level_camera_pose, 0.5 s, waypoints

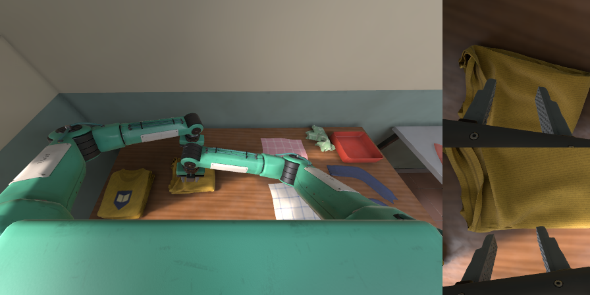R -144 652 281, -20 98 -2, 98 20 9, 49. L -157 652 434, -20 98 -2, 98 20 9, 49. Base. Head 0 54. Camera 1536, 0 81 58, 100 0 0
R464663320480598498598520509049 L461663358480598498598520509049 B500500500 E500500

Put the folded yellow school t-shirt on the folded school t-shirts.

R486671323484599498598516509049 L482671360484599499598516509049
